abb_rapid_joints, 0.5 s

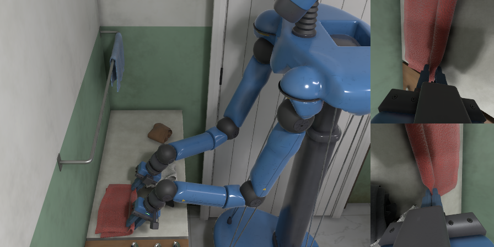R joints -35 23 78 -21 -72 -54, 615 66 807, 58 0 -82, 82 0 58, 6. L joints 5 9 97 3 -72 -96, 616 250 805, 58 0 -82, -82 1 -58, 18. Torso joints 621. Base. Camera 475 1187 2014, -4 -79 -62, -100 4 2
T_ROB_R: MoveAbsJ [-34.8,23.0,77.9,-20.6,-72.0,-53.6], vmax, fine, tool0;
T_ROB_R: g_MoveTo 5.6;
T_ROB_L: MoveAbsJ [4.9,9.1,97.5,3.3,-71.5,-95.6], vmax, fine, tool0;
T_ROB_L: g_MoveTo 18.3;
Set_torso [620.8];
Set_base [0.0,0.0,0.0];

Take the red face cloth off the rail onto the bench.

T_ROB_R: MoveAbsJ [-35.1,22.4,80.0,-20.3,-73.7,-53.8], vmax, fine, tool0;
T_ROB_R: g_MoveTo 23.6;
T_ROB_L: MoveAbsJ [4.9,8.6,99.6,3.0,-73.6,-95.5], vmax, fine, tool0;
T_ROB_L: g_MoveTo 27.6;
Set_base [-0.1,0.0,0.0];
